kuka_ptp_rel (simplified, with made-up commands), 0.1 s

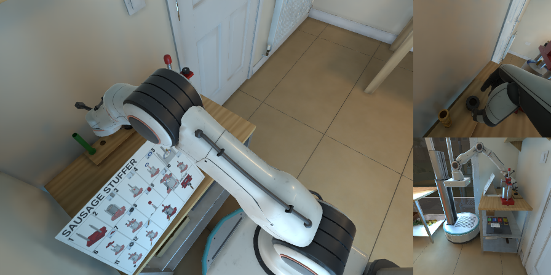R joints -6 53 82 -77 45 131, 823 -43 842, 37 8 -93, 21 -98 0, 37, tips 22 26 176, 22 107 178, 9 62 105, -14 57 93, -30 56 84. Torso joints 571. Base. Camera 162 152 1614, 36 -37 -86, -77 -63 -5

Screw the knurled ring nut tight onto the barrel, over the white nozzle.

PTP_REL {A1 0.02, A2 0.00, A3 0.06, A4 -0.06, A5 -0.04, A6 0.08}
